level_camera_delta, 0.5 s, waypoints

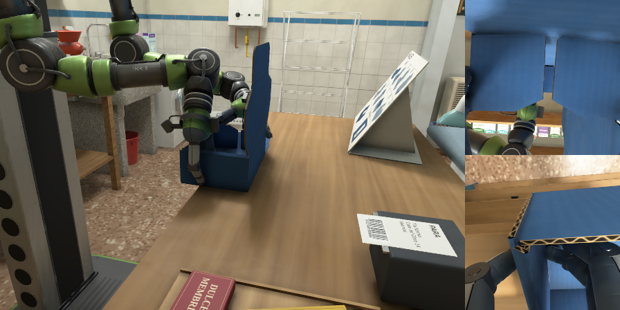R -58 323 682, 9 99 -6, 24 4 97, 5, tips 0 -14 144, 12 9 143, -12 8 144. L 19 289 892, -24 42 -88, 96 -2 -27, 126, tips 0 90 136, 12 -78 145, -12 -80 143. Base. Camera 1206, 1 37 93, 100 -3 0

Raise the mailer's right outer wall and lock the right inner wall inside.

R500502500500500500510t500495500i500505500m500505500 L500501500500500500500t500476511i500540508m500505502 B500500500
